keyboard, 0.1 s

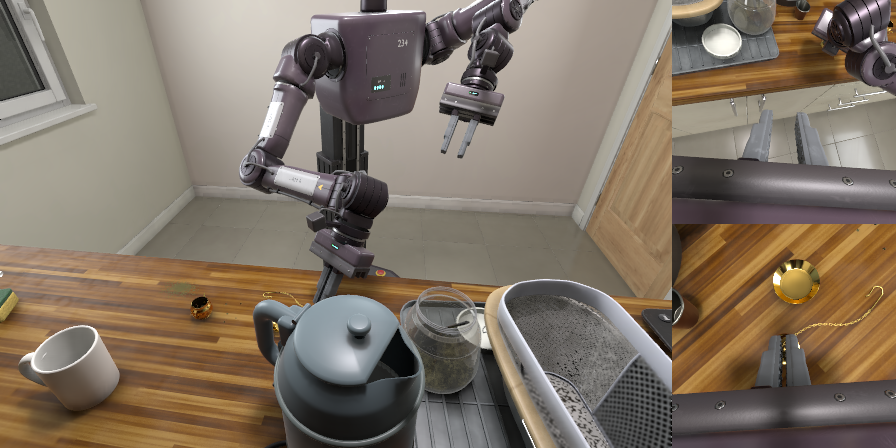R -39 471 469, -39 85 -36, -68 0 73, 4. L 225 260 663, -38 76 -53, -89 -15 42, 22. Camera 495, -2 54 84, 100 3 0

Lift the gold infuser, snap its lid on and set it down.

R> d3 r4 w1 q2 x4
